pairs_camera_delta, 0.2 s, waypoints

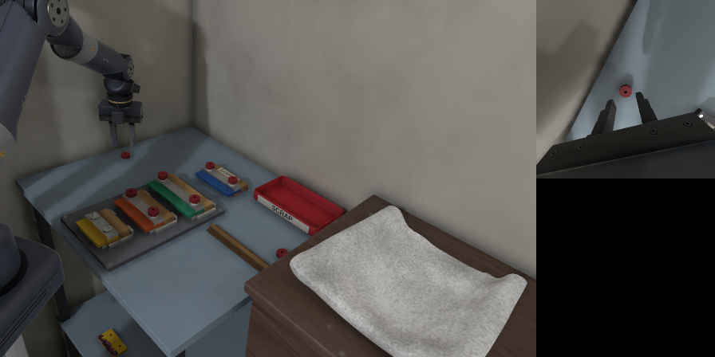R -422 -108 1205, -11 84 53, 99 4 14, 38. Camera 652, 10 -84 -53

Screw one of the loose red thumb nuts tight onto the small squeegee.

position x=+0 y=-2 z=+3 rotation rx=+0.6 ry=-1.6 rz=-1.0
